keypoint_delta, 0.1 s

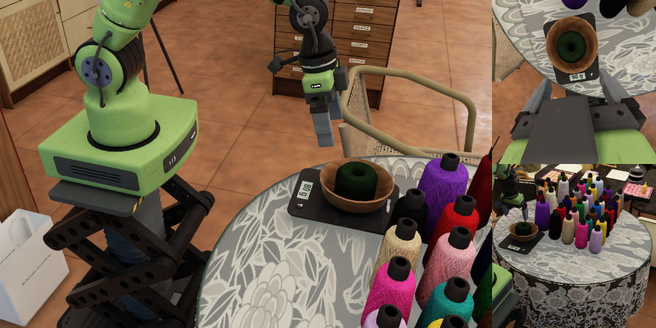R 162 449 746, 25 96 -8, -30 0 -95, 94. Camera 636, 0 59 81, 100 0 0

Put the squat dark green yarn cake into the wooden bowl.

done
